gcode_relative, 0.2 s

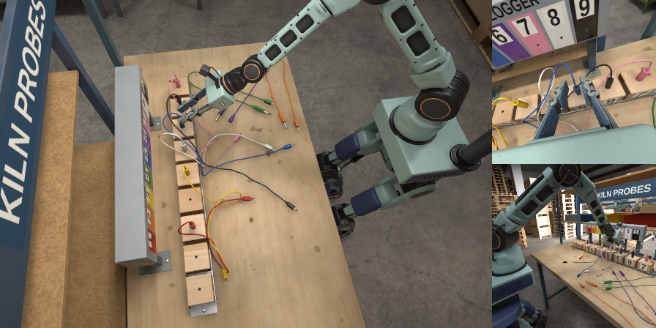R 735 -163 155, 78 1 -62, 1 -100 0, 30. Base. Camera 664 421 1008, -10 -40 -91, -99 16 4

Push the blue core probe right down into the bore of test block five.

G91 G1 X1.8 Y-0.3 Z-4.3 A0.0 B0.3 C0.0 S28.0
